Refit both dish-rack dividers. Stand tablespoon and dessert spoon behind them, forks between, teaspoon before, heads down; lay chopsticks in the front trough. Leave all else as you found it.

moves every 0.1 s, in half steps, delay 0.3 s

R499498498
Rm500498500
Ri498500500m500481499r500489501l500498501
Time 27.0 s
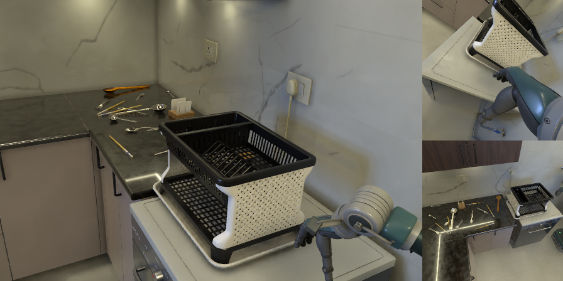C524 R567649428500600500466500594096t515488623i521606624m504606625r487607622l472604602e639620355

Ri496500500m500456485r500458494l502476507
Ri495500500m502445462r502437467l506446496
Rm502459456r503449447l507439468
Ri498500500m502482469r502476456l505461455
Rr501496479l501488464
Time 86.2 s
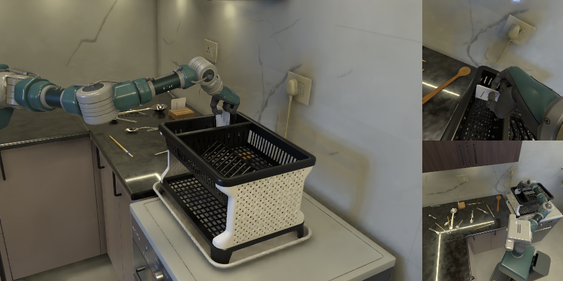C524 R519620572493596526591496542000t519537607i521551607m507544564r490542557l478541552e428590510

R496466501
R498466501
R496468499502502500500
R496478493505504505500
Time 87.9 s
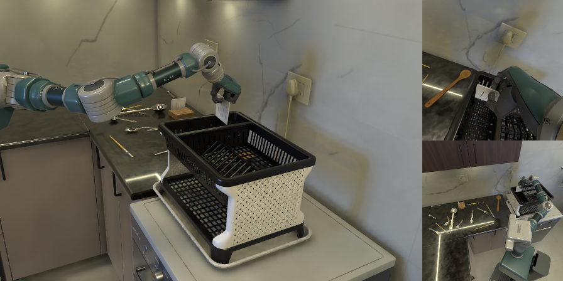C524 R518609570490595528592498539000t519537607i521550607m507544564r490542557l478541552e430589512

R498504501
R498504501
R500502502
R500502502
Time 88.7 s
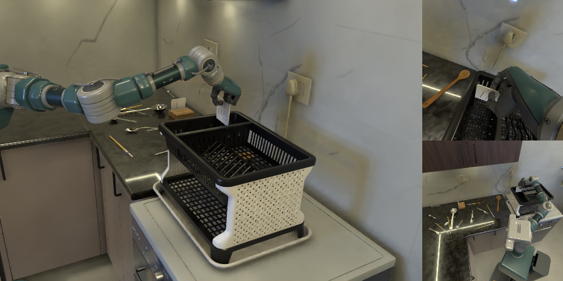C524 R519611571492596528592496540000t519537607i521550607m507544564r490542557l478541552e429589511

hold
R498502501
R500504502
R500506502
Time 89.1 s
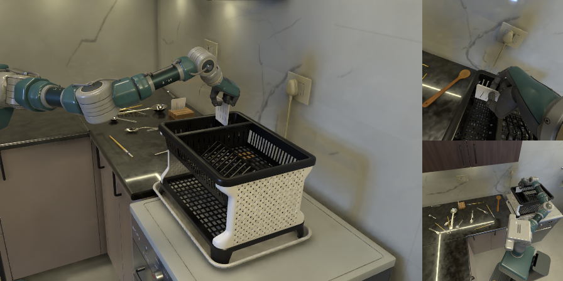C524 R518612570492595528592496540000t519537607i521550607m507544564r490542557l478541552e428589510

R498506501
R498506501
R498508501
R498510501
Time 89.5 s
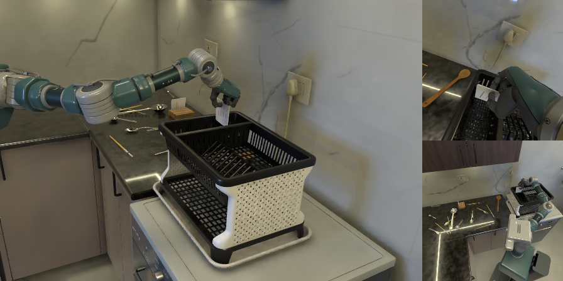C524 R518613570492596528592496540000t519537607i521550607m507544564r490542557l478541552e428589510

R496510501498502500500
R496510501
R498510501500502500500
R498510501
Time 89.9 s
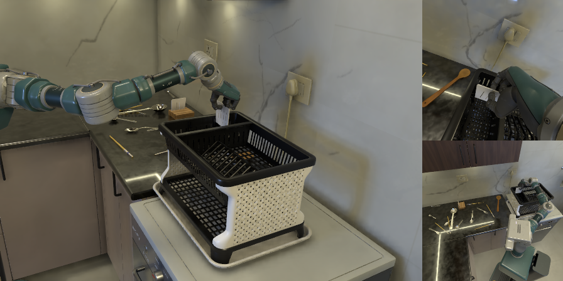C524 R518615570492596528592496539000t519537607i521550607m507544564r490542557l478541552e428590510

R498510501500502500500
R498510501
R498510501500502500500
R498510501
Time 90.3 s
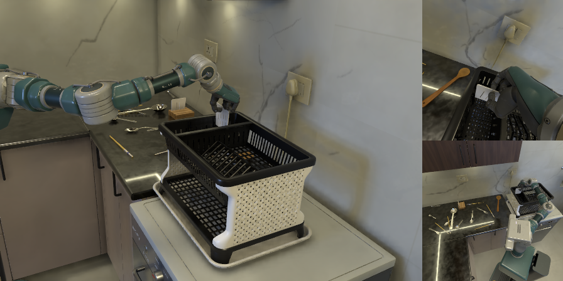C524 R518617571492596528592497538000t519537607i521550607m507544564r490542557l478541552e428590509

R496510501
R496510501500498500500
R496510501500496498500
R496510501500494498500
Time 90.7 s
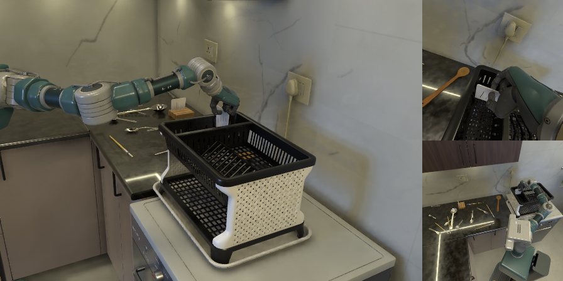C524 R518620571492596528593497537000t519537607i521550607m507544564r490542557l478541552e428590509

R494510500500494500500
R496510501500494500500
R496510501498496500500
R496510501
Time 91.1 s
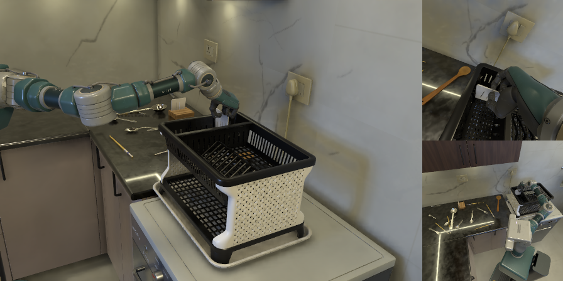C524 R518622571492596528591496540000t519537607i521550607m507544564r490542557l478541552e427591508

R496510501499500498500
R498510501497500497500
R498510501496502499500
R497510503498504500500
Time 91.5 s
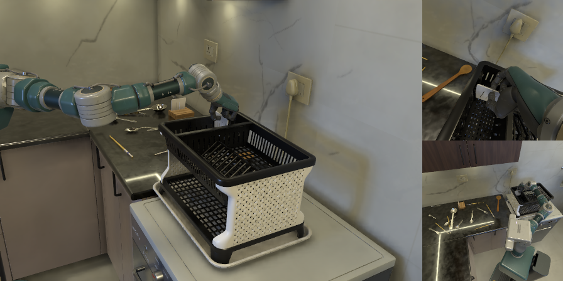C524 R518625571491596527591496542000t519537607i521550607m507544564r490542557l478541552e427591508

R497510503498504500500
R498510501496502499500
R498510501
R498510501499500498500
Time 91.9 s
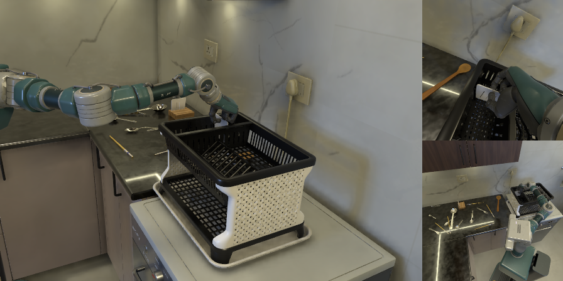C524 R518627571493596525591496541000t519537607i521550607m507544564r490542557l478541552e427591508

R498510501
R496510499
R498498501
R498498501
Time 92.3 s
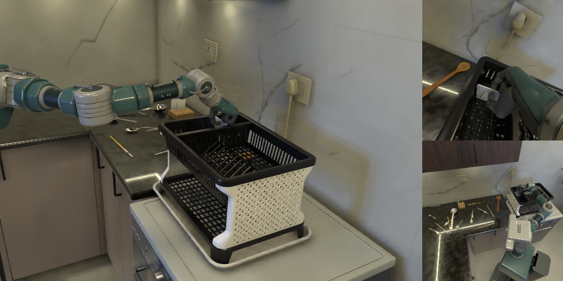C524 R518630571494597524591496540000t519537607i521550607m507544564r490542557l478541552e427591507

hold
hold
hold
hold
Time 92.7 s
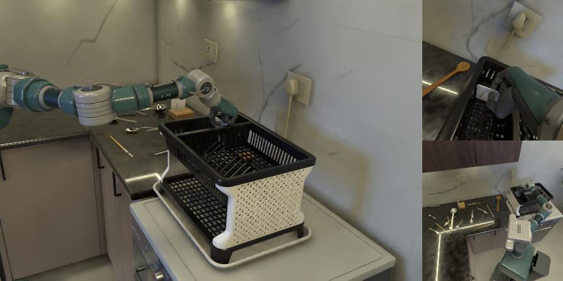C524 R518630571494597524591496540000t519536607i521550607m507544564r490542557l478541552e427591508

R496498501
R496496501t500501499i500499499
Rt500499500i500501500
R498496500t500499500
Rt500498500i500502500
R496500501t500497500i500502500
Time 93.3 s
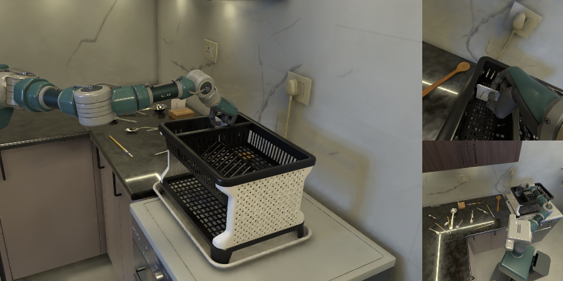C524 R518630571494597524591496540000t519536607i521550607m507544564r490542557l478541552e427591507

Rt500495500i500505500
Rt500494501i499510501m500499505r500498503l500499503
Rt499497500i498509501m500500506r501497504
Rt499500499m500500506r500499506l500500503
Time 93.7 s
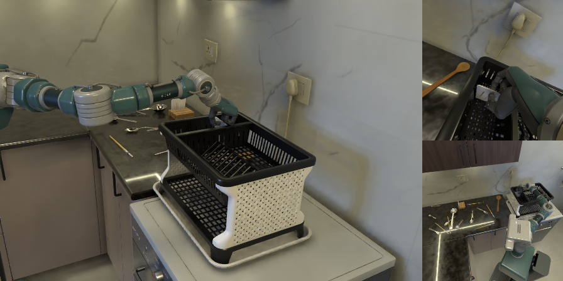C524 R518630571494597524591496540000t518534607i521553607m507544564r490542557l478541552e427591507

R498498501i498502500m500500505r500500504l501499505
R498484501m500500504r500501503l501498503
R498460501r500500502l501499503
R498444501r500500502
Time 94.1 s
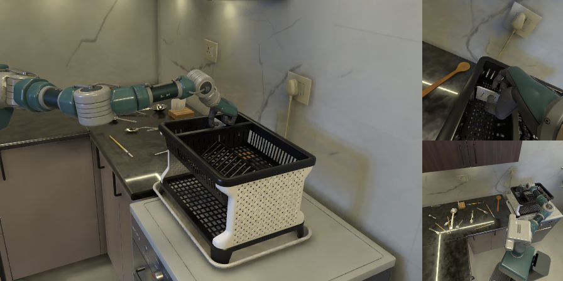C524 R518630571494597524591496540009t518530607i519562608m507544570r490540561l478541555e427591507

R498442501r500500502l500500501
R498458501
R498482501
Rm499500501
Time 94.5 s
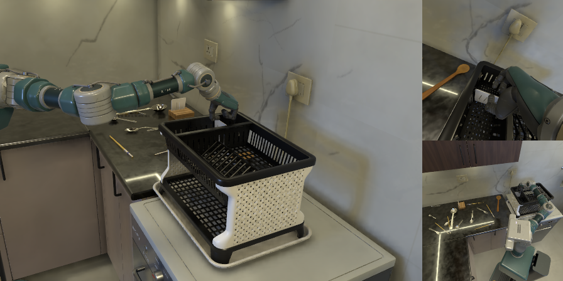C524 R518623571494597524591496540008t518531606i518563608m507544573r490540565l479539559e427590508

hold
hold
B500500501
B502498507
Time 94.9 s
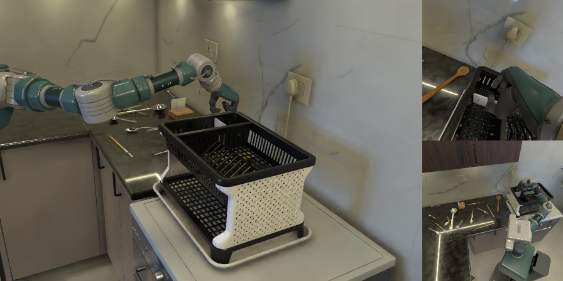C524 R518618571494597524591496540008t518531606i518563608m506544574r490540566l479539559e428589509

B505495516
B508493526
B511491535
R499500506498500500500 B514488544
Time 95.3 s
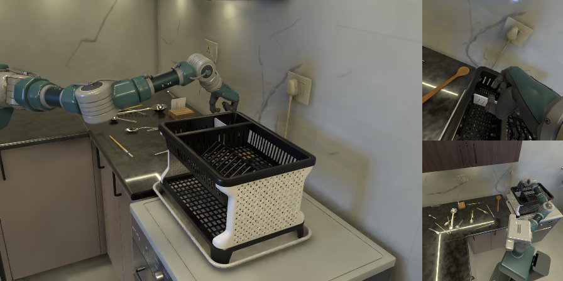C524 R518617572494597524591496541008t518531606i518563608m506544574r490540566l479539559e428589510

B517486551
B519484558
B521483565
B522482571
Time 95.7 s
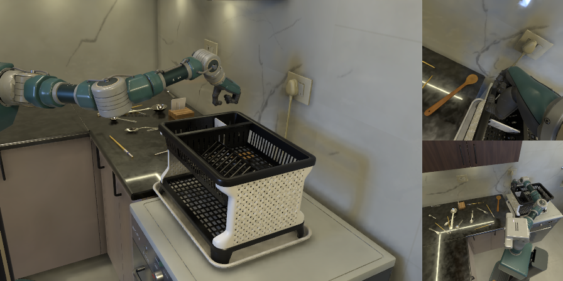C524 R520617596492597523587496550008t518531606i518563608m506544574r490540566l479539559e437589525

B524481575
B525480578
B526479580
B527479582
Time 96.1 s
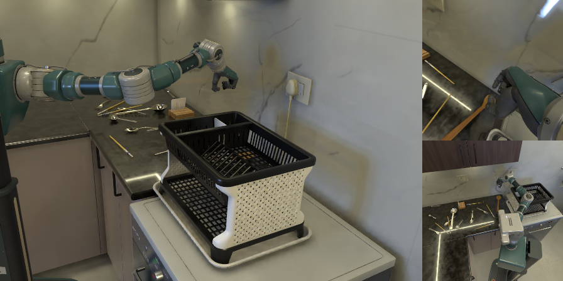C524 R517618641487597521576496565008t518531606i518563608m506544574r490540566l479539559e449589556

B527479582
B527479582
B526479579
B524480576
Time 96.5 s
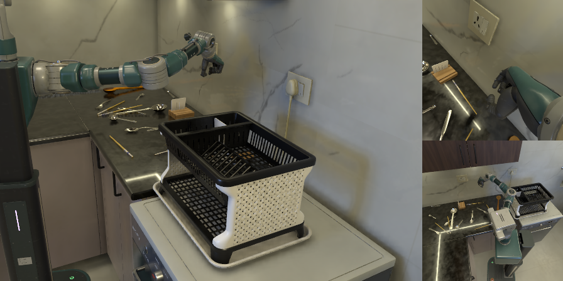C524 R502618696483597517558496581008t518531606i518563608m506544574r490540566l479539559e455589597

B523482572
B521483567
B519484561
B517486554
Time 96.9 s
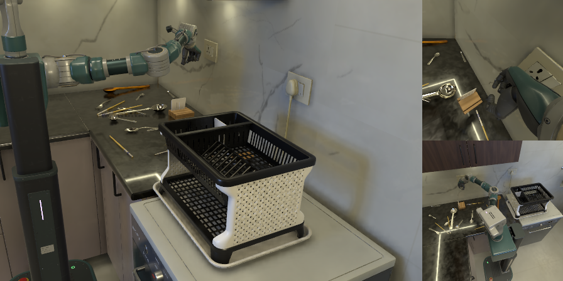C524 R473618746479597512537496593008t518531606i518563608m506544574r490540566l479539559e452589638

B515488546
B512490538
B509492529
B506494520
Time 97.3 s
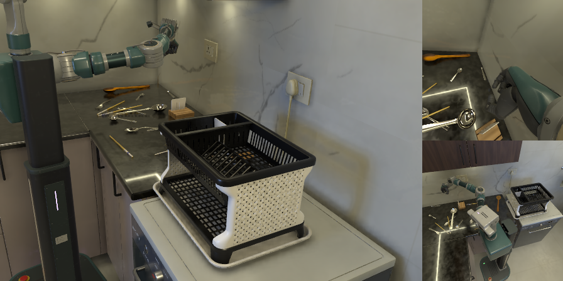C524 R443618779478597508519496598008t518531606i518563608m506544574r490540566l479539559e442589669

B503497510
hold
hold
R508506485500514500500t500497500i500503499 B500500500
